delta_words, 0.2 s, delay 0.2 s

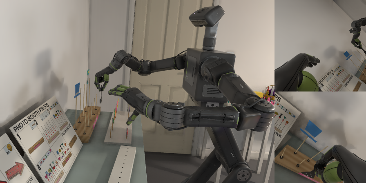R -183 337 1342, -4 100 0, -100 -4 6, 0, tips 15 40 124, 23 50 126, 7 52 125, -10 41 56, -22 41 51. L -31 264 810, -57 62 54, 45 79 -42, 96, tips 15 12 123, 21 -106 124, 4 -106 125, -13 -107 122, -28 -104 102. Base. Camera 1371, 2 24 97, 100 -8 0

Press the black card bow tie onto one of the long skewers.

R left 57 up 59 away 61 cw 2 open 1t502513495i498493497m499493497r500502499l500500500 L right 0 tipaway 0 B500500500
